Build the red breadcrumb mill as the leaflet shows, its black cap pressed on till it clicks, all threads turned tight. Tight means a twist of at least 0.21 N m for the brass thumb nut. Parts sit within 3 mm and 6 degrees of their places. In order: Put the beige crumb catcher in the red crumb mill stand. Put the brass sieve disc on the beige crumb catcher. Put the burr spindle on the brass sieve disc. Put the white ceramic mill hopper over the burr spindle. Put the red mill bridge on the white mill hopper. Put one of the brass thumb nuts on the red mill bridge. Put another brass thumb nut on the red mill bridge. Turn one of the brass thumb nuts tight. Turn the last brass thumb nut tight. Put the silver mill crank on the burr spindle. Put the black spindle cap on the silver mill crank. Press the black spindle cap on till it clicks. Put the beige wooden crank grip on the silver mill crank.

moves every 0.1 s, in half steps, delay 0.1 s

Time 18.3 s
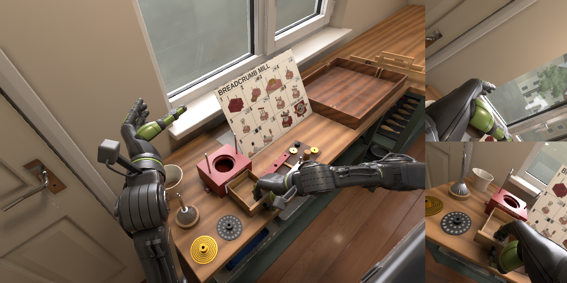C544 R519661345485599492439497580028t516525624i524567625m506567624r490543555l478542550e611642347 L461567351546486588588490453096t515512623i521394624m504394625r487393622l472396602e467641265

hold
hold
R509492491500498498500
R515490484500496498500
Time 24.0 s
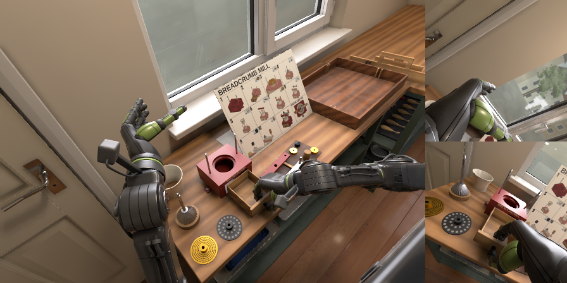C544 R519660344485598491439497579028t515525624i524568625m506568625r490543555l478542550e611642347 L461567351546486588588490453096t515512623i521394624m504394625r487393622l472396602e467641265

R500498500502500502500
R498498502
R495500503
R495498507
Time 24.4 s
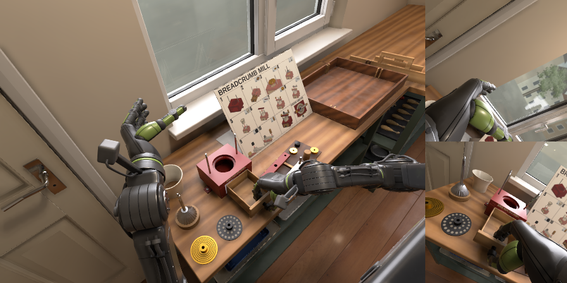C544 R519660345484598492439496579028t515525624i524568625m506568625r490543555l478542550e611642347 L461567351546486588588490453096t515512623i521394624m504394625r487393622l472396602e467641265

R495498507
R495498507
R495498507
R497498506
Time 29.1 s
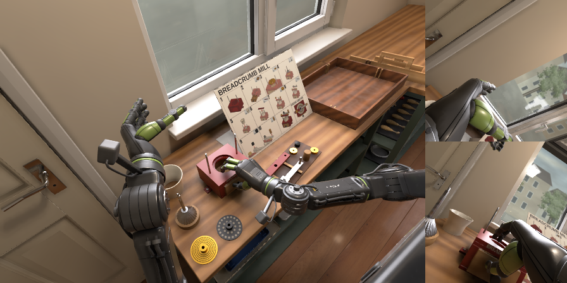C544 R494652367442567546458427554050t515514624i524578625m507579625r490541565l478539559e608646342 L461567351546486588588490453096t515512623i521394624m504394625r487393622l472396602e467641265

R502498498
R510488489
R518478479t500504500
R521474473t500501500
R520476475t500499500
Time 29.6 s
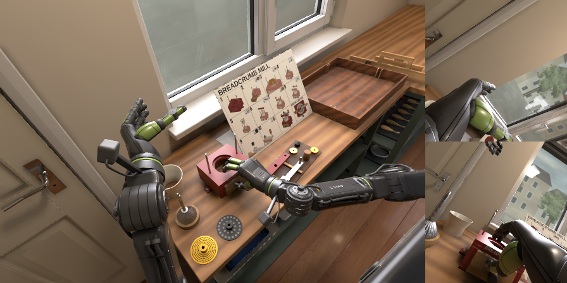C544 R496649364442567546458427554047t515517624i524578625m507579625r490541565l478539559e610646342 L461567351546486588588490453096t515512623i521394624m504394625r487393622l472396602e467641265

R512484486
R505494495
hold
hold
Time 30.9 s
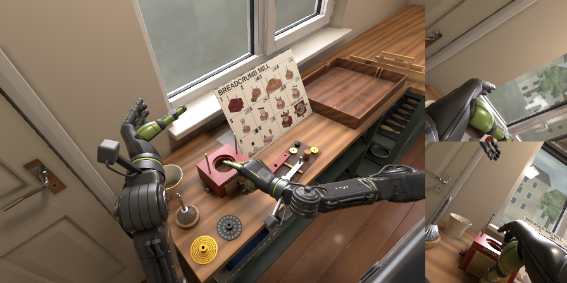C544 R498647362442567546458427554071t515489623i515606624m506544576r490541565l478539559e611647341 L461567351546486588588490453096t515512623i521394624m504394625r487393622l472396602e467641265

hold
Rt500502501i500497501
R497498491494498501500t500516501i500483502e495496507
R491500480484496499500
R481504465472494497500t500512500i500487500
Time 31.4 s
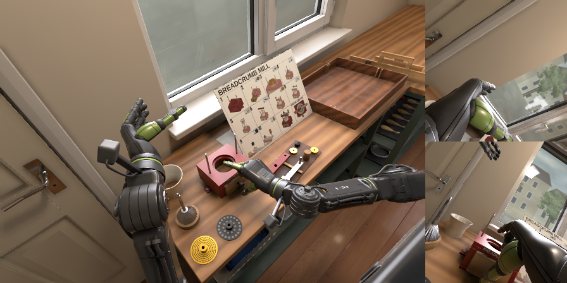C544 R498647361442568545458428555065t515491624i515600625m506544574r490541565l478539559e611646342 L461567351546486588588490453096t515512623i521394624m504394625r487393622l472396602e467641265

R472508447460490498500t500505500i500490499
R466510436452488496500t500502499i500489500
R463510431448486496500t500501498i500487500e458500497
R463512431446486495500t500508499i500495500e458498497
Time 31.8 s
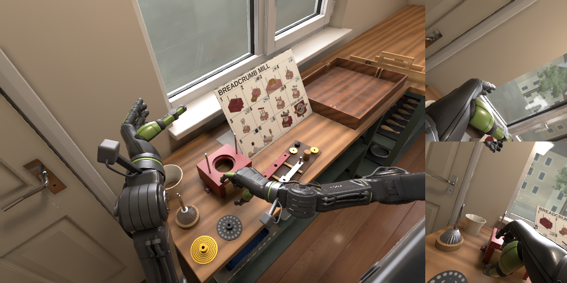C544 R492650350441578520452447570043t515505625i515582625m506544574r490541565l478539559e604648340 L461567351546486588588490453096t515512623i521394624m504394625r487393622l472396602e467641265

R463514431444486497500t500509499i500495500e459502493
R464514433446486497500t500511500i500497500e461504490
R466514436450488496500t500502500i500499500e465502488
R472510447458490497500t500505500i500493499m500500499l501500499
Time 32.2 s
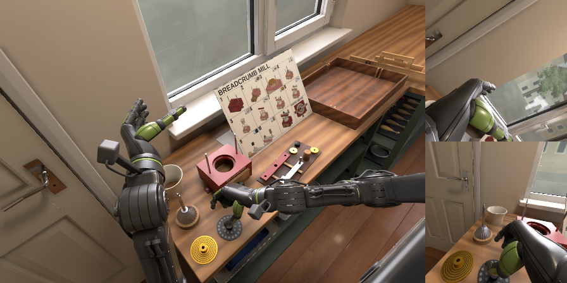C544 R483653333443580480443479580030t515514624i515574625m506543574r490541565l478539559e595648339 L461567351546486588588490453096t515512623i521394624m504394625r487393622l472396602e467641265

R482508463472492499500t500504500i500499500m500500501l501500500
R491504480484496499500m500500501
Rt500501500i500500501
Rt501508499i501491499m500500498r500500499l500500499
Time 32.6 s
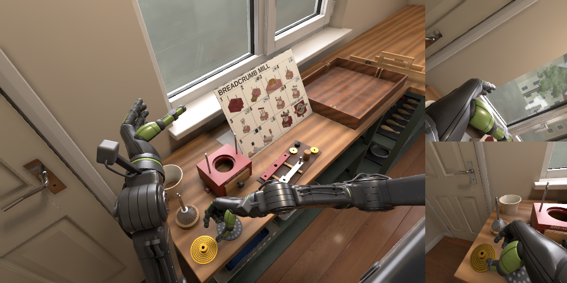C544 R478655324446573459438499579024t515519624i515572625m506543575r490541565l479539559e591648336 L461567351546486588588490453096t515512623i521394624m504394625r487393622l472396602e467641265

Rt500501500i500499500m500500499r500499501l500500501
Rt500501500i500503500
Ri499505500m500500501l500500501
hold
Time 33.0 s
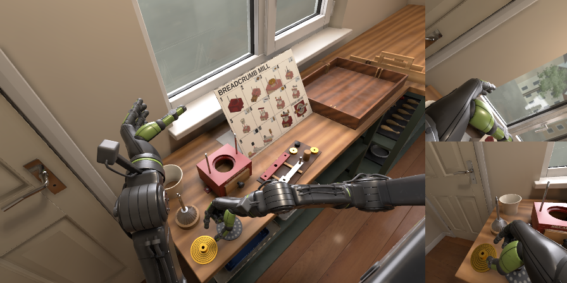C544 R478655324446573459438499579020t516522624i516570625m506543573r490540566l479539560e590648336 L461567351546486588588490453096t515512623i521394624m504394625r487393622l472396602e467641264

R504500499
hold
R504498501
hold
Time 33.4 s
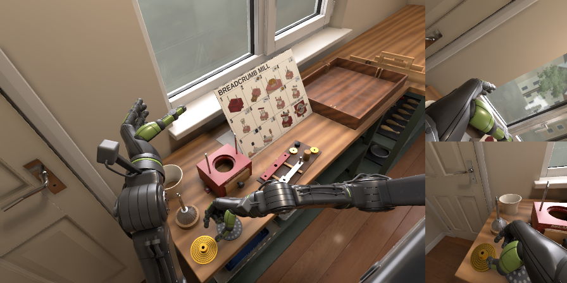C544 R478655324446573459438499579021t515521624i515572625m506543574r490540566l479539560e591648336 L461567351546486588588490453096t515512623i521394624m504394625r487393622l472396602e467641265

hold
R497504495
R492512489
R484524483
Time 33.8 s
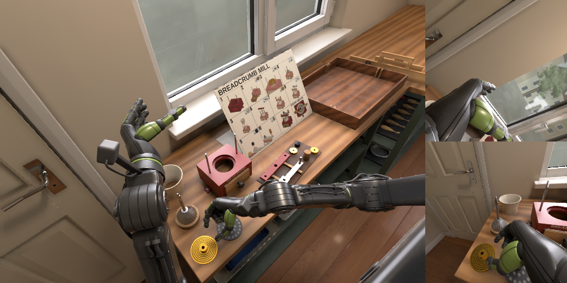C544 R478656324446573459438499579021t515521624i515572625m506543574r490540566l479539560e591648336 L461567351546486588588490453096t515512623i521394624m504394625r487393622l472396602e467641265

R479530480
R477530478500500500500
R481530481
R486522486
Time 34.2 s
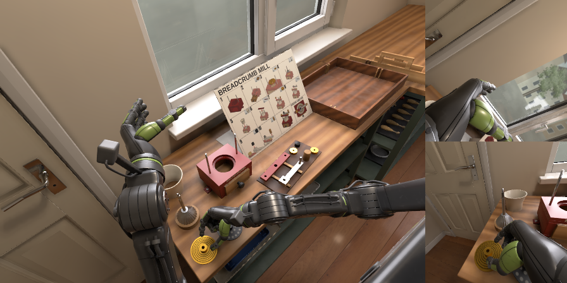C544 R473662320446574459438499579021t515521624i515572625m506543574r490540566l479539560e587650332 L461567351546486588588490453096t515512623i521394624m504394625r487393622l472396602e467641265

R491514491500500500500
hold
R500500498
Rt500506500i500495500
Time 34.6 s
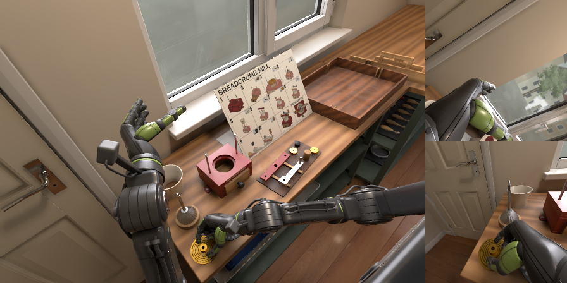C544 R471666318447574458438500579021t515521624i515572625m506543574r490540566l479539560e586651329 L461567351546486588588490453096t515512623i521394624m504394625r487393622l472396602e467641265

Rt499512500i500489500
Rt499512500i500489500
Rt500502500i500498500
Rt500504498i501496498m500500498r500501498l500500498
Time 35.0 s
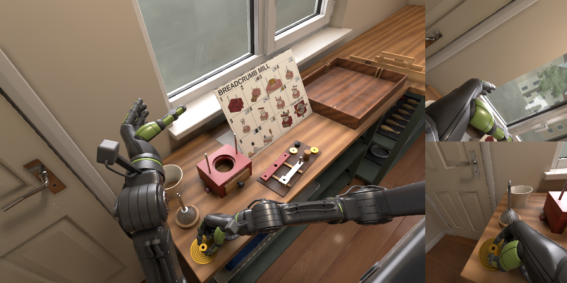C544 R471666318447574458438500579009t515530625i515564626m506543574r490540566l479539560e586651329 L461567351546486588588490453096t515512623i521394624m504394625r487393622l472396602e467641265

Rt501507497i502492497m500500497r500500497
Rt500504499i500496499m500500497l501500497
Rt500505499i500496499m500500497r500500497
Rm500500497r500500497l501500497
Rm500500497r500500497
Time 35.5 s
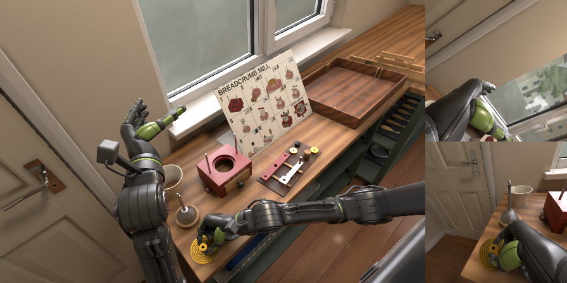C544 R471666318447574458438500579008t515530624i515564625m506544571r491540563l479539557e586651329 L461567351546486588588490453096t515512623i521394624m504394625r487393622l472396602e467641265

Rt501505499m500500497r500500497l500500498
hold
Rm500501498r499501498l500501498
hold
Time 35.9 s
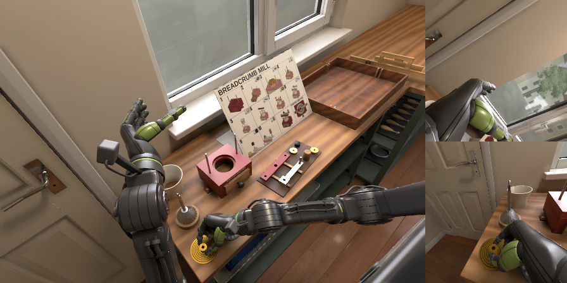C544 R471666318447574458438500579008t515530624i515564625m507544567r491540560l479539554e586651329 L461567351546486588588490453096t515512623i521394624m504394625r487393622l472396602e467641265

hold
Ri501495499m500500499r500502499
hold
hold
hold
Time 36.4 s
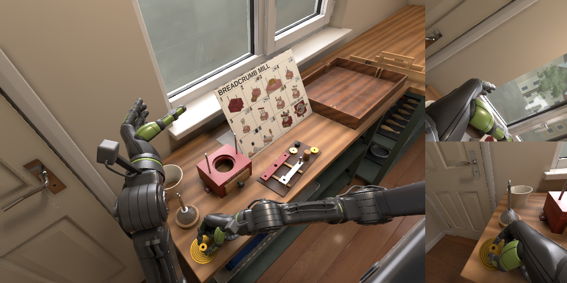C544 R471666318447574458438500579009t515530624i515564625m507544566r490542558l479540553e586651329 L461567351546486588588490453096t515512623i521394624m504394625r487393622l472396602e467641265

hold
hold
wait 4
R504482501
R506464503500502500500
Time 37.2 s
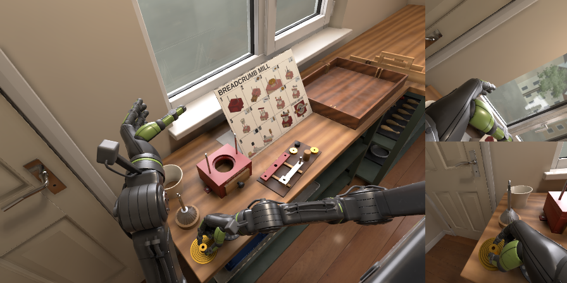C544 R471666318447574458438500579009t515530624i516564625m507544565r490542558l479540553e586651329 L461567351546486588588490453096t515512623i521394624m504394625r487393622l472396602e467641265

R516444515500512500500e496494510
R530432529500522500500e501498508
R544426542500530500500t501507498i501494498l500501500e504502501
R551428549500536500500t501508498i501492498m500500499r500501499l500501499e503502496
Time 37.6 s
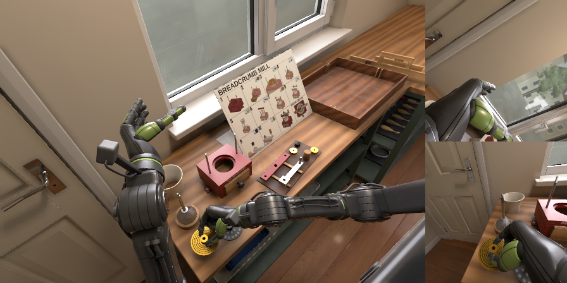C544 R474656321443574463445500584009t515530624i516564625m507544565r490542558l479540553e585650331 L461567351546486588588490453096t515512623i521394624m504394625r487393622l472396602e467641265

R552434557500540500500t501510498i501491498m500500498e498500498
R548442565500544500500t501511497i501490497r499501498l500501499e492498499
R547454574500546500500t502512497i502488497e490498500
R543466582500548500500t501513496i502487496m500501499l500500499e491496505
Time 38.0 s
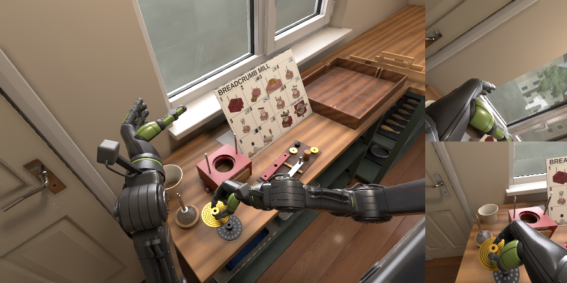C544 R484642334435573481472500596008t515531624i515563625m507544564r490543557l478542552e585650330 L461567351546486588588490453096t515512623i521394624m504394625r487393622l472396602e467641265

R537482585500548500500e493494505
R534492589500546500500t501514496i502487496e493494505
R532496592500546500500e491494507
R528498592502546500500e486492510
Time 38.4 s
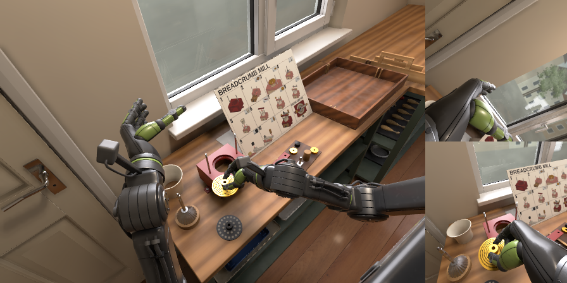C544 R492637354432573505507501600008t515531624i515563625m507545563r489543556l478542551e584649331 L461567351546486588588490453096t515512623i521394624m504394625r487393622l472396602e467641264

R514498591502538500500e479486515
R496500588500530500500e472480520
R481512570500516500500
R476526547
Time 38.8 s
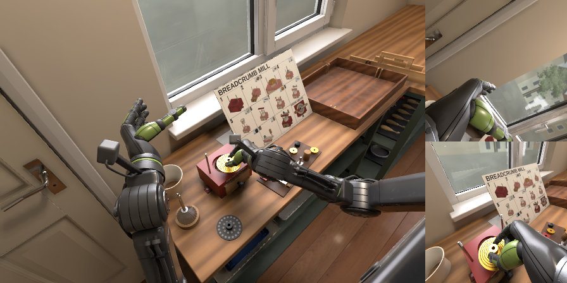C544 R495638375436573524535501593008t515531624i516563625m507545563r489543556l478542551e580646334 L461567351546486588588490453096t515512623i521394624m504394625r487393622l472396602e467641265

R484532522
R497528504
R503516496
hold
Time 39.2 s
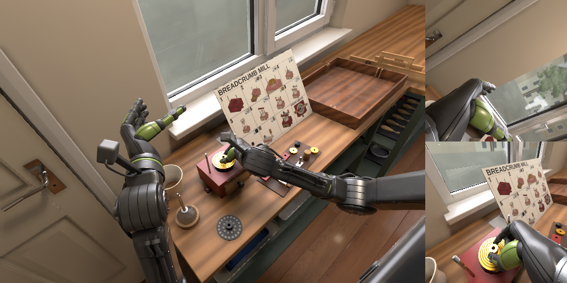C544 R491644381437573525537501593008t515531624i516563625m507545563r489543556l478542551e579646334 L461567351546486588588490453096t515512623i521394624m504394625r487393622l472396602e467641265

hold
hold
hold
R500500498498500498500
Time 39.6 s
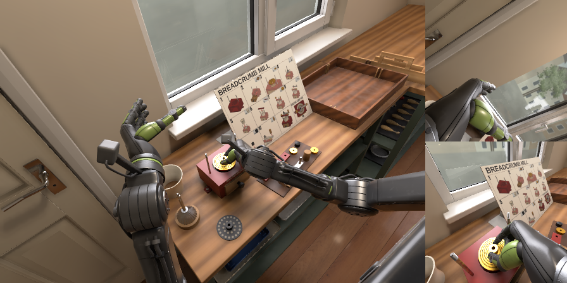C544 R491645381437573525537500593008t515531624i516563625m507545563r489543556l478542551e579646334 L461567351546486588588490453096t515512623i521394624m504394625r487393622l472396602e467641265

R498504498
R500504498
R502506498
R502506500
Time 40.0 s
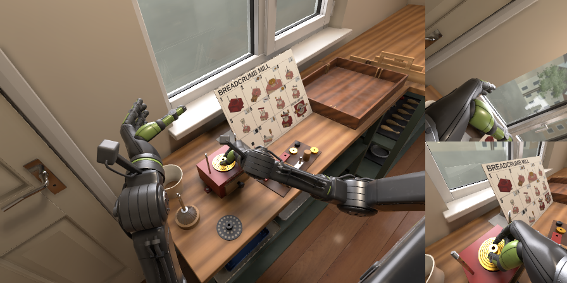C544 R491646381437574525537501593008t515531624i516563625m507545563r489543556l478542551e579646334 L461567351546486588588490453096t515512623i521394624m504394625r487393622l472396602e467641265

R504506501
R504506499
R504506499
R502506500
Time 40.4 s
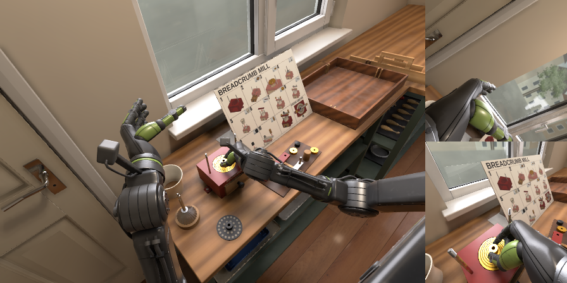C544 R491648381437574525537501593008t515531624i516563625m507545563r489543556l478542551e579647333 L461567351546486588588490453096t515512623i521394624m504394625r487393622l472396602e467641265

R502504500
hold
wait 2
Li501500500r500508501l500501501
Li502500500m501500500r500538496l502520507
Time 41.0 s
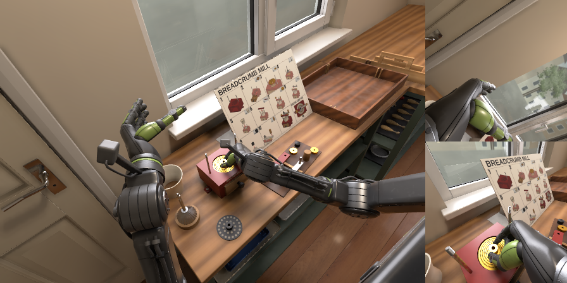C544 R491649381437574525537501593008t515531624i516563625m507545563r489543556l478542551e580647333 L461567351546486588588490453096t515512623i521394624m504394625r487393622l472396602e467641265

Lm502500500r502563471l505552498
Li502500500r502553450l507562471
Lr502526452l505540452
Lr501504474l502513464
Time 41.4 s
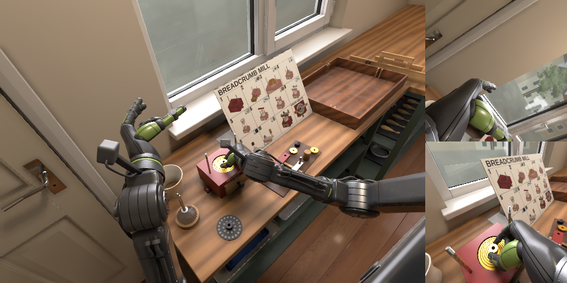C544 R491649381437574525537501593008t516531624i516563625m507545563r489543556l478542551e580647333 L461567351546486588588490453096t515512623i523395624m506394625r489456594l477449599e467641265

Ll500500483
Lr500499497
Rt501507498i501493498 L502502498499504504500t500489501i500515501m500512500r500500498l500499497
R504498499t499500500i500499500 L501508496497512508500t500488501
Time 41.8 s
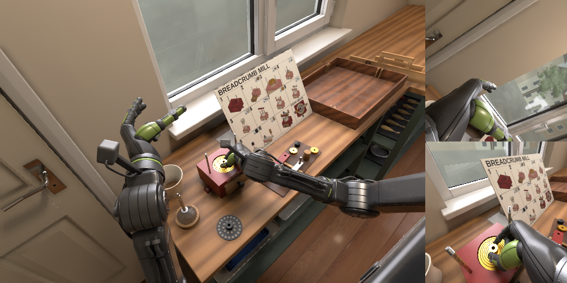C544 R491649381437574525537501593008t516531624i516563625m507545563r489543556l478542551e580647333 L461567351546486588588490453096t515512623i524395624m506394625r490460567l478462561e467641265

Rt500498500i500502500 L499520492494526513500t500486501i500512500m500512500
Rt500496500i500504500 L496530489491538521500t500488500i500511500m500512500
R507492497t500494500i500506500m500500502r500499502l500499501 L494536485490544527500t500487500i500512500m500512500l501500500
R513484494t499494500m500499506r501497504l500500503 L494538485489548529500t500488500i500512500m500512500e452464458
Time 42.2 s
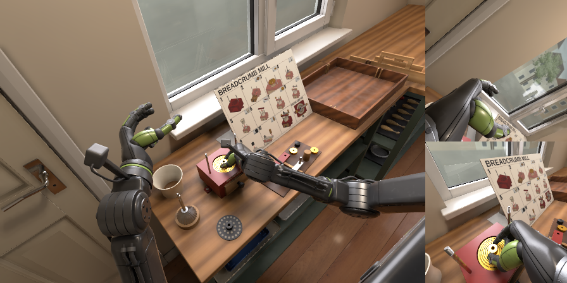C544 R491649381437574525537501593011t516529624i516565625m507545563r489543556l478542551e580647333 L461572350562495578578496438071t515496625i524412625m506409625r490460566l478461560e460638255

R530472491t499497500r500499505l500499503e513500508 L496538485489550529500t500489500i500512500m500512500e464464484
R549464486m499500506r500499503l501498506e525502510 L500536486489552529500t500490500i500512500m500512500e471464505
R567468485m499500505r500501504 L502536488489552531500t500491500i500506500m500512500e472460522
R583484487i499500500m500499504l500500503 L502538488489550531500t500491500i500505500m500505500e475460530
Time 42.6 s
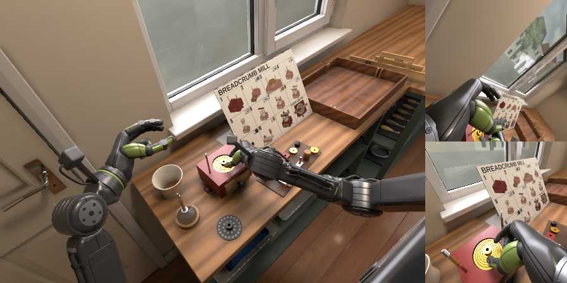C544 R497644379437574525537500593018t515524624i516570625m507544569r490541561l478540555e583648334 L460582346585516550551504414040t515482625i524429626m506425625r490460566l479461560e451631250

R574496508m500499503r500500503l501500502 L502536486489550531500t500497500m500505500e478458537
R544498542e540492527 L502536486489550531500t500496500
R519498556r500500502e523482534 L502538488487550530500t500495499i499504499m500504499l500500499
R507498546m500500501r500499501l500500501e508484524 L502540490487550530500t500498500i500501500m501501500
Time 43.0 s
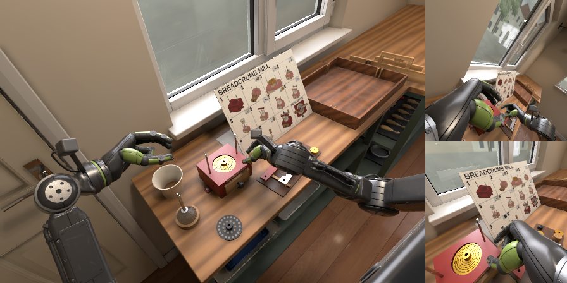C544 R511642381437574525537500593018t515524624i515570625m506543573r490541564l479539559e595649336 L460592342591539514513504401027t515475625i524433626m506433626r490460566l479461560e446622258

R502500525r500499501 L504540488489550531500
R503498509r500499501 L506540487489550529500m500499500e490446539
L507540485489550531500i500499500e485436530
L507540485489548531500l500500501e487434528
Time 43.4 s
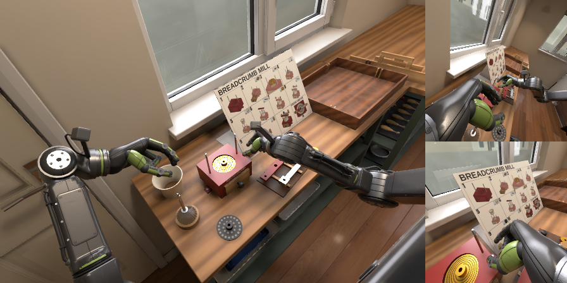C544 R511642388437574525537501593018t515524624i515570625m506543574r490540566l479539560e597647340 L460602338578558476475494403024t515473624i524434626m507434625r490460566l479461559e444611268

L502546486489538533500e490446515
L496560487492520537500e485466492
L492560489499494534500e480490460
L487544492506466523500
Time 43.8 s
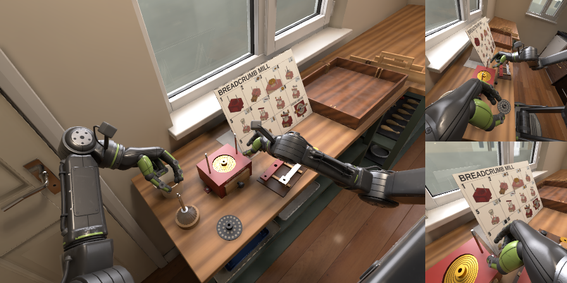C544 R512642388437574525537501593018t515524624i515570625m506543574r490540566l479539560e597647340 L459614334552571452454477415024t515473625i524434626m506434625r490460566l478461560e441599270

L487530496512448512500
L486522498515444508500
L488520500515444508500e495528420
L489520502515442507500e499524421
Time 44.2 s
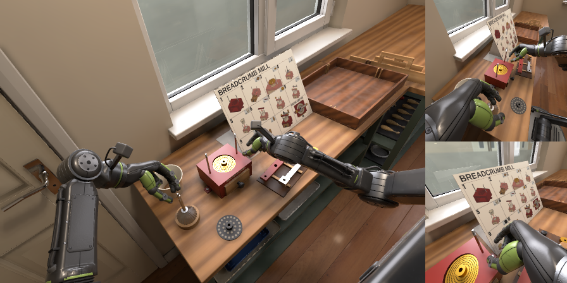C544 R511642388437574525537500593018t515524624i515570625m506543574r490540566l479539560e597647340 L456622334554580475487479403024t515473625i524434626m506434625r490460566l478461560e437603253

L489522502515444507500e499512421
L490522500515444508500
L492520499515444508500
L492518499515446507500
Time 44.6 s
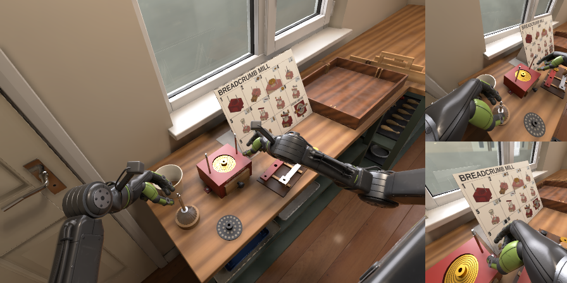C544 R512642388437574525537501593018t515524624i515570625m506543574r490540566l479539560e597648340 L452628336553584508530490405024t515473625i524434626m506434625r490460566l478461560e437606236

L494516501513456504500
L498510502510468504500
L500504502504480503500
hold
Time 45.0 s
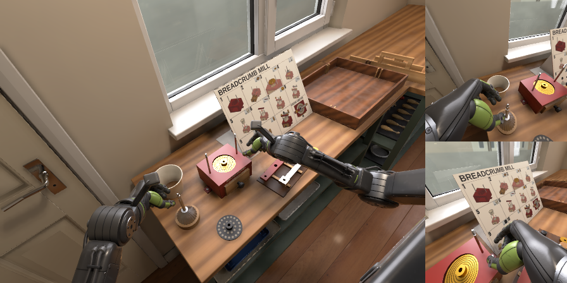C544 R512642388437574525537501593018t515524624i515570625m506543574r490540566l479539560e597647340 L450631337543584532559500419024t515473625i524434626m506434625r490460566l478461560e438607226

hold
hold
L502498498
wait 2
L504496499
hold
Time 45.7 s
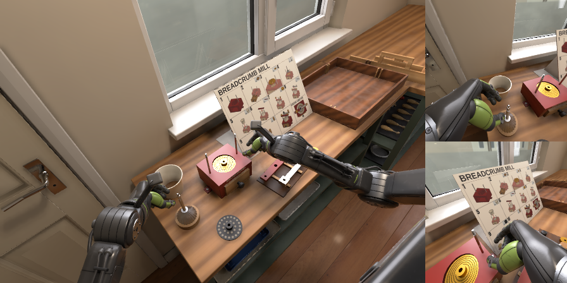C544 R511642388437574525537500593018t515524624i515570625m506543574r490540566l479539560e596647340 L450632337542584534562501422024t515473625i524434626m506434625r490460566l478461560e438607226

hold
hold
L508508503
L515522508
L520534513502500500500
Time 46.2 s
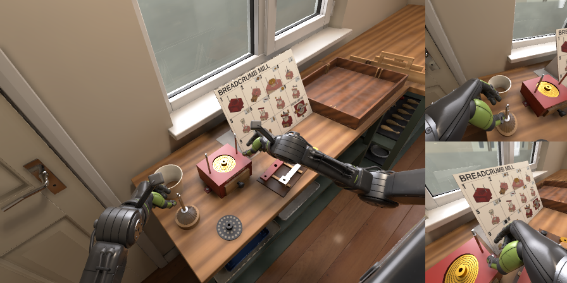C544 R511642388437574525537500593018t515524624i515570625m506543574r490540566l479539560e596647340 L451633338542584534562501422024t515473625i524434626m506434625r490460566l478461560e438607227

L522540516t500494500i500506500m500504500
L520534513
L515524508t500494500i500506500m500505500
L510512504t500495500i500506500m500505500
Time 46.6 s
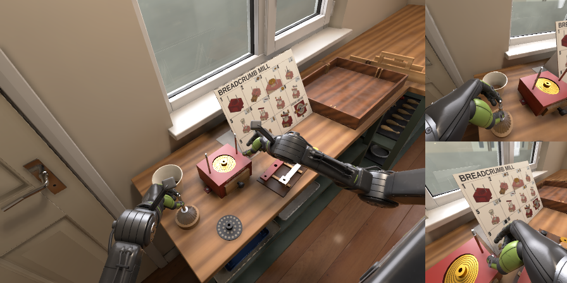C544 R511642388437574525537501593018t515524624i515570625m506543574r490540566l479539560e596647340 L455641341542584535562501422015t515468625i524439626m506437625r490460566l478461560e440612229

L506502501500500500500t500495500i500506500m500505500
Lt500495500i500506500m500505500
Lt500500499i500506500m500505500
L502496500i500502499m500505500
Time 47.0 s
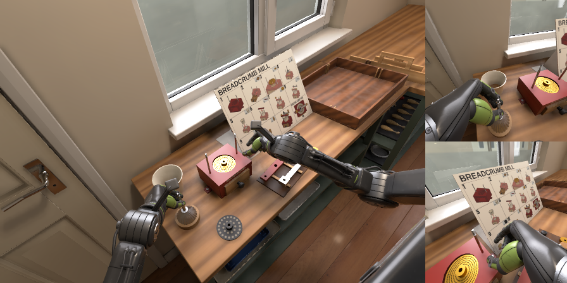C544 R511642388437574525537500593018t515524624i515570625m506543574r490540566l479539560e596647340 L456642341542584534562501422005t515464625i524445626m506443625r490460566l478461560e440614230

Lm500505500
Lt501493499i499504499m500500499l501500499
Lt501488498i499506499m500501499r500499498l501500498
Lt501488497m500501498r500500497l501500497
